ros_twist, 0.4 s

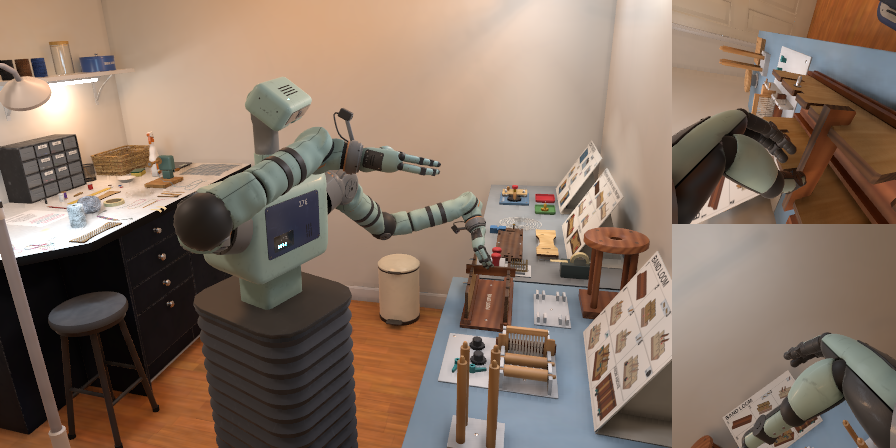R 421 15 583, 31 92 -22, 94 -34 -7, 81, tips 13 -10 103, 18 89 104, 3 90 105. L 330 599 125, 49 15 -86, -34 94 -3, 20, tips 12 -23 104, 19 -55 105, 5 -55 105. Base. Camera 948 -880 818, -61 73 -33, 78 62 -6

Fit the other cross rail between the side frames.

right_twist: {linear: {x: 0.000, y: 0.000, z: 0.000}, angular: {x: 0.00, y: 0.00, z: 0.00}}
right_gripper: {position: 0.081}
right_thumb: {thumb_x: 0.000, thumb_y: 0.000, thumb_z: 0.000}
right_index: {index_x: 0.000, index_y: 0.000, index_z: 0.000}
right_middle: {middle_x: 0.000, middle_y: 0.000, middle_z: 0.000}
left_twist: {linear: {x: 0.132, y: -0.156, z: 0.022}, angular: {x: -0.06, y: -0.10, z: 0.01}}
left_gripper: {position: 0.022}
left_thumb: {thumb_x: -0.001, thumb_y: 0.002, thumb_z: 0.000}
left_index: {index_x: 0.000, index_y: -0.003, index_z: 0.000}
left_middle: {middle_x: 0.000, middle_y: -0.003, middle_z: 0.000}
cmd_vel: {linear: {x: 0.000, y: 0.000}, angular: {z: 0.000}}
